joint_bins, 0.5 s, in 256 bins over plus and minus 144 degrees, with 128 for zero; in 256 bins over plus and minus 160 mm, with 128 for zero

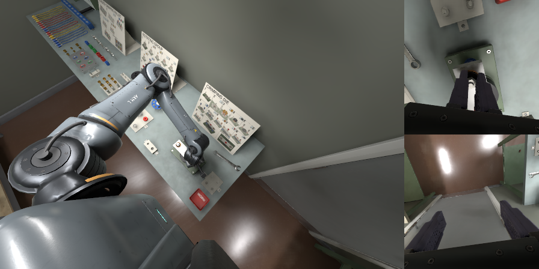R joints 4 136 -4 108 -73 44 112, 355 -504 611, 0 0 -100, 0 100 0, 94. L joints 72 32 -126 116 -54 -33 -127, 265 157 125, 1 0 -100, -90 44 -1, 16. Torso joints 684. Base. Head 45 69. Camera 199 39 931, 26 26 -93, 71 -71 0

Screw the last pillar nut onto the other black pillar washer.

128 128 128 128 128 128 128 255 131 127 123 129 132 129 98 34 127 128 128 128 128 128
